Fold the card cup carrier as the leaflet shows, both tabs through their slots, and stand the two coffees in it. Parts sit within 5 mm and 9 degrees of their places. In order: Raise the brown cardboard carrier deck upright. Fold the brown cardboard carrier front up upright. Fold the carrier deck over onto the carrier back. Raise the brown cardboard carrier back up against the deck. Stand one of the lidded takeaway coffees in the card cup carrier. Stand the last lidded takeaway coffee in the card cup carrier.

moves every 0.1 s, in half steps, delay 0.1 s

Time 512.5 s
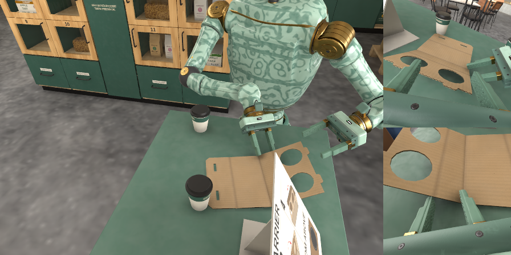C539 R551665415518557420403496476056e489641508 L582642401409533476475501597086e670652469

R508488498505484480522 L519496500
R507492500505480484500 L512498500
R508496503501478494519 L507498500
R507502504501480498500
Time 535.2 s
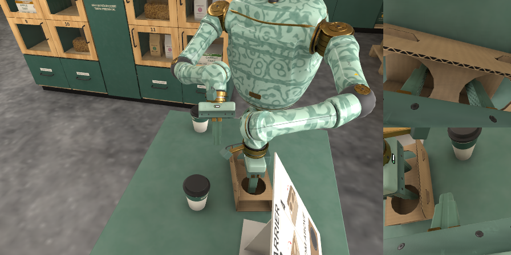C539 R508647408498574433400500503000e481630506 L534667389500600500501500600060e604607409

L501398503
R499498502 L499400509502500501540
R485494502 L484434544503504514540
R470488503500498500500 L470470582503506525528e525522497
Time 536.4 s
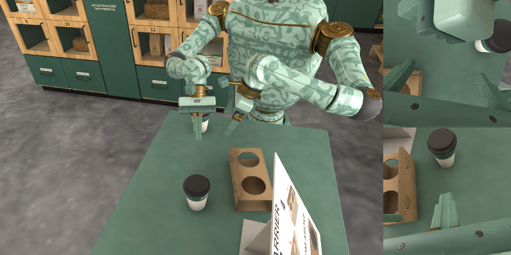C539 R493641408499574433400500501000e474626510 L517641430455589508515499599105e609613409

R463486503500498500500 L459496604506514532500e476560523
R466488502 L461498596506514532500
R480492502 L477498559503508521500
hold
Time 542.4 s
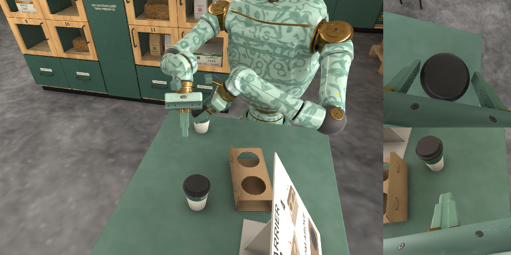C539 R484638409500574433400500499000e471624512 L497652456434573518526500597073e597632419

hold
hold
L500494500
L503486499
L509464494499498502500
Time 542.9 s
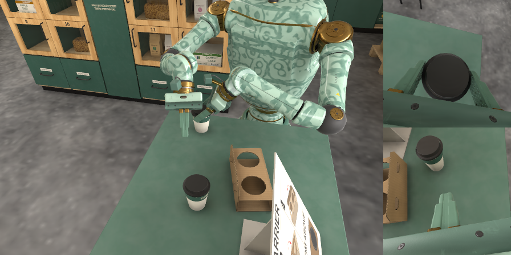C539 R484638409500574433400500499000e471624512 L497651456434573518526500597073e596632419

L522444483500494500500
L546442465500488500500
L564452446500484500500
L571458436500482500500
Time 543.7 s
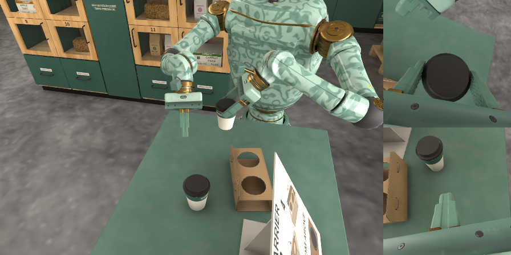C539 R484638409500574433400500499000e471624512 L519632435431573503505500600073e617621411

L549474410500478500500
L540480405500478500500
L533486402500478500500
L522498408500480500500
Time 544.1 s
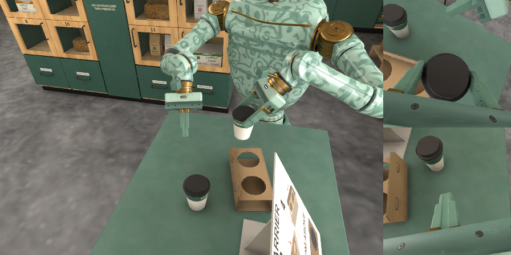C539 R484638409500574433400500499000e471624512 L530627412432572491486500599073e634616411

L515514422498482499500
L508534453
L502546485500496500500
L500530500
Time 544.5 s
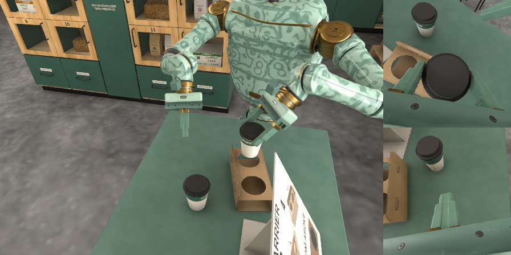C539 R484638409500574433400500499000e471624512 L532633401433573485478500598073e637616412

L501508503
hold
hold
hold
L500524500
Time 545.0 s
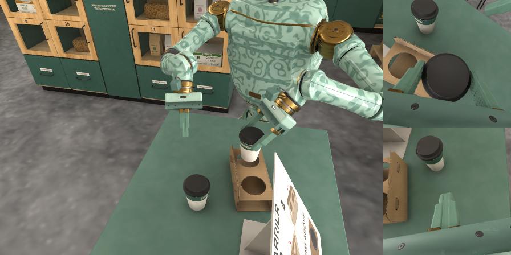C539 R484638409500574433400500499000e471624512 L532635401433573485478500598073e637618413

L500550500
L499554502
L499546502
L502536501
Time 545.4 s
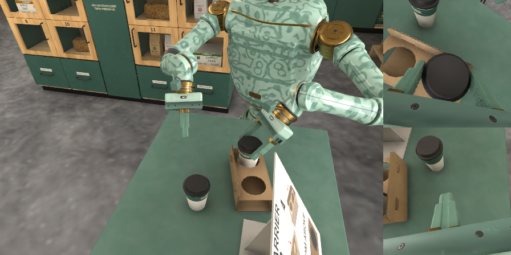C539 R484638409500574433400500499000e471624512 L532645401433573485478500598073e638622414

L502526501
L502516501
L500508500
hold
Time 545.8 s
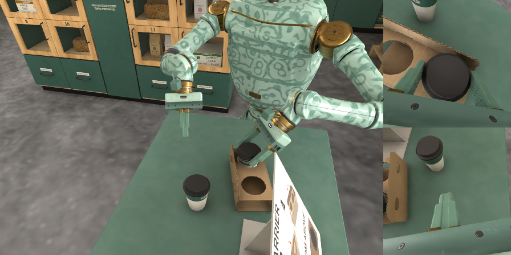C539 R484638409500574433400500499000e471624512 L532651401433573485478500598073e639625416

L499502502498500499513
hold
hold
L502498501
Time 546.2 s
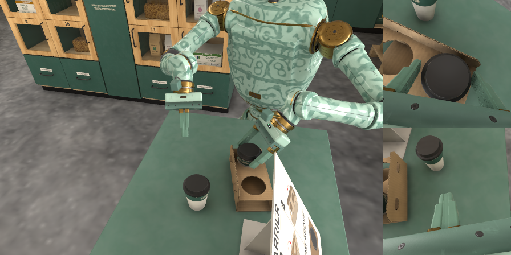C539 R484638409500574433400500499000e471624512 L531652401433573485478500598086e639625416

L506494501
L522470507
L537446509500500500519
L529440499
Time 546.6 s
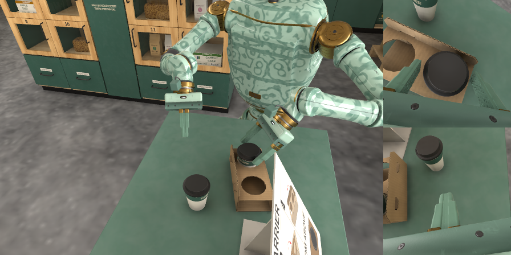C539 R484638409500574433400500499000e471624512 L536645402433573484478500597087e643621416

L507448485500496500500
L468470464500492500500
L436488448500490500500
L422498444500490500500
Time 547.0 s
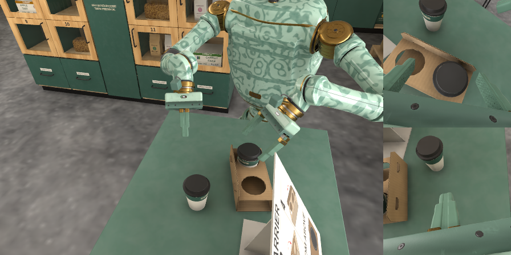C539 R484638409500574433400500500000e471624512 L532639396434573482474500597105e640619414

L419500445499488502500
L419500445499488502500
L421502446499488502500
L419504445497488501500
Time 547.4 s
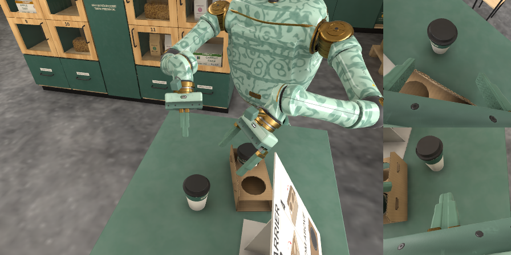C539 R484638409500574433400500500000e471624512 L515639383436573477466499594105e620620411

L425504451497488501500
L454502471497492501500
L485500490
hold
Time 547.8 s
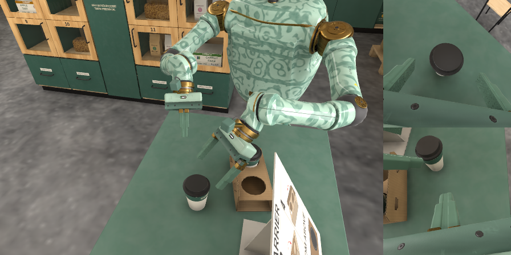C539 R484638409500574433400500499000e471624512 L502640374437573473460500592105e603619411

hold
L476524492499498502500
L456546484
L456548484
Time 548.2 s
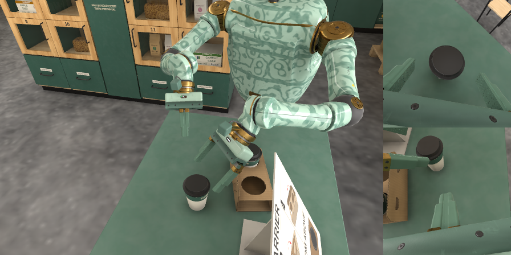C539 R484638409500574433400500500000e471624512 L497645373437572472459500591105e598621413

L467536489
L478524493499500502500
L488514497
L495506497
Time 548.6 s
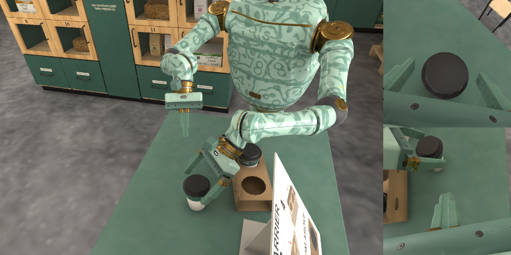C539 R484638409500574433400500499000e471624512 L492651371437572472459500591105e593622415

hold
hold
L501498503500500500460
L502498501500500500460
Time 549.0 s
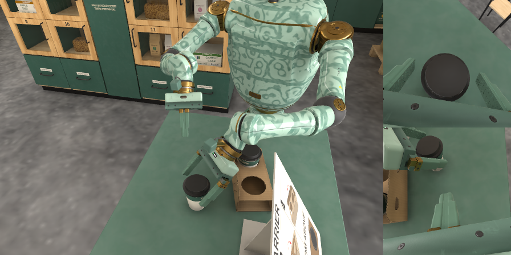C539 R484638409500574433400500499000e471624512 L492652370437572472459500591105e592622416

L502498501500500500460
L502498501500500500484
hold
L499494502
L499484502
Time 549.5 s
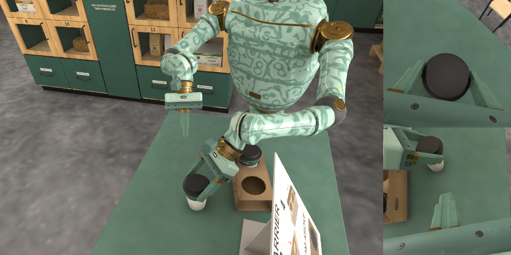C539 R484638409500574433400500499000e471624512 L492652370437572472459500591074e592622416

L502462501
L508440503
L521426508499506502500
L535424515500512500500
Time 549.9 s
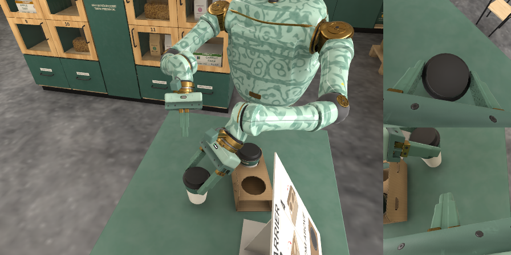C539 R484638409501574433400500499000e471624512 L494641371436572473461500592074e594617413

L554432519500518500500e550482480
L569440522500522500500
L580456519502526501500
L586466514502528501500
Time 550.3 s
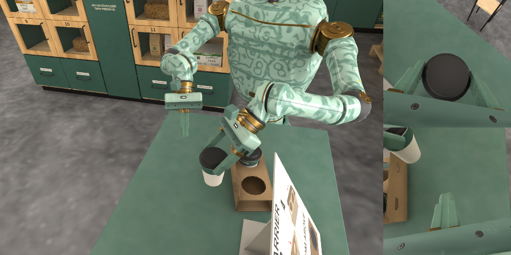C539 R484638409501574433400500499000e471624512 L507628375432572483476500597074e608614409

L592482508501530498500
L592494503501530498500
L582514501500526500500
L564530500500520500500
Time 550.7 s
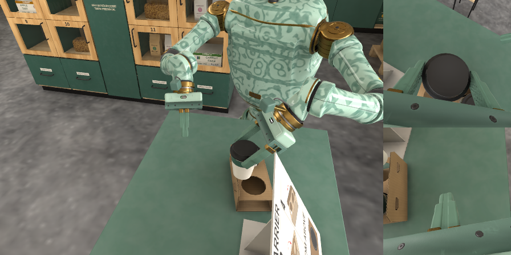C539 R484638409500574433400500499000e471624512 L527627376431572497496501600074e625613409

L536544499
L512546500502504501500
L502528501
L502508501
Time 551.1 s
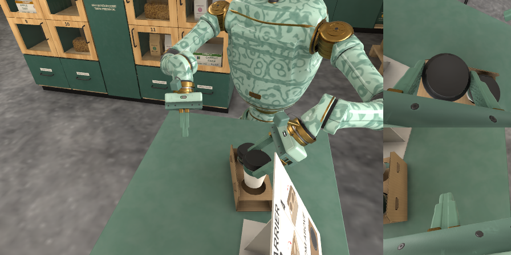C539 R484638409500574433400500499000e471624512 L531636376430572501502500600074e629617411

hold
hold
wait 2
L501496503
L501494503
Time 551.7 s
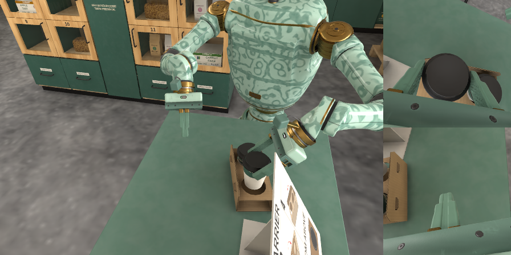C539 R484638409500574433400500499000e471624512 L531636376430572501501500600074e629617411

hold
hold
hold
L502526501
L502552501498500499500
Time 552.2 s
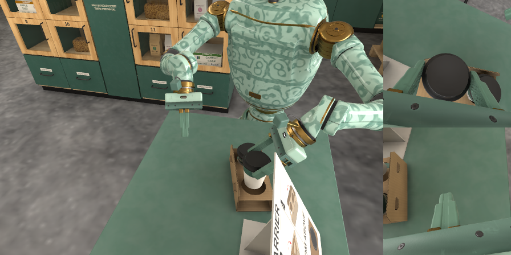C539 R484638409500574433400500499000e471624512 L531635376430572501501500600074e629617411

L502554501
L502544501501502498500
L502534501
L502526501
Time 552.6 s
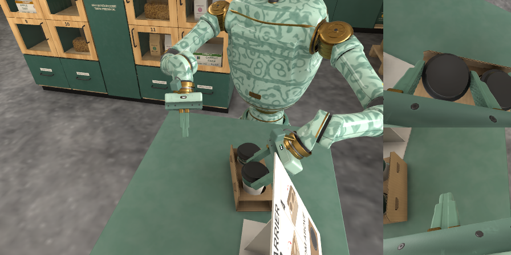C539 R484638409500574433400500499000e471624512 L531648376431572502502500600074e630622412

L502516501
L502508501
L501502503498500499500
L501502503498500499512
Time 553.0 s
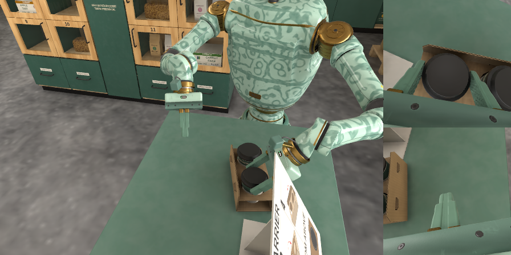C539 R484638409500574433400500499000e471624512 L531651376431572502502500600074e630623413

hold
hold
hold
R502498501500500500540 L504494500
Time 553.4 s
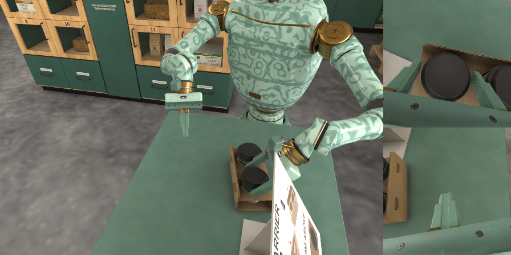C539 R484638409500574433400500499000e471624512 L531651376431573501502500600086e630623413

R502498501500500500540 L523472500
R499498502500500500540 L545446500
R501498503500500500540 L557436500
R502498501500500500540 L555434499
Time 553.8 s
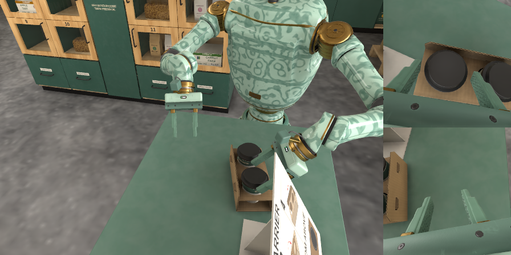C539 R484638409501574433400500499062e471624512 L538644376431573501502501600086e637619413

R500500500500500500523 L555434499
L552440500
L532460498
L509486501
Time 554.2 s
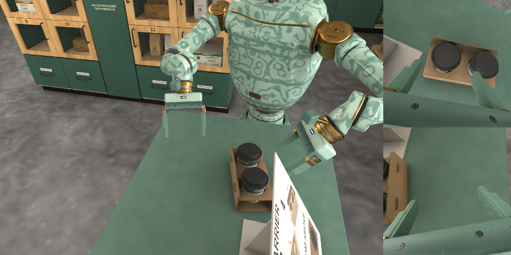C539 R484638409501574433400500499100e471624512 L549630376431572501502501600086e645612414

hold
hold
L502498501
hold
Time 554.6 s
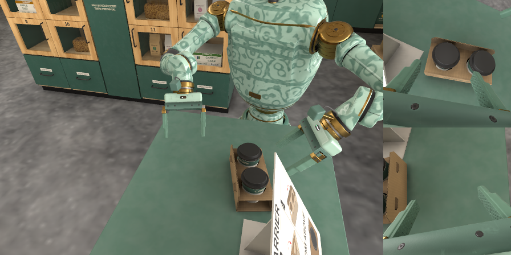C539 R484638409501574433400500499100e471624512 L549630376431573501502500600086e644612414

hold
hold
hold
hold
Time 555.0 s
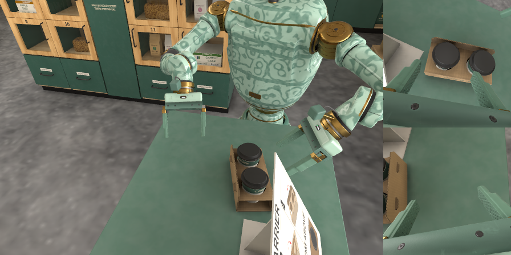C539 R484638409501574433400500499100e471624512 L549630376431573501502500600086e644612414

hold
hold
hold
hold
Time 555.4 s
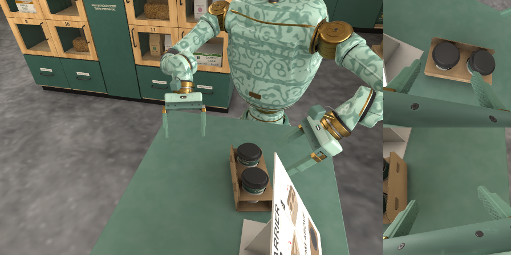C539 R484638409501574433400500499100e471624512 L549630376431573501502500600086e644612414

done
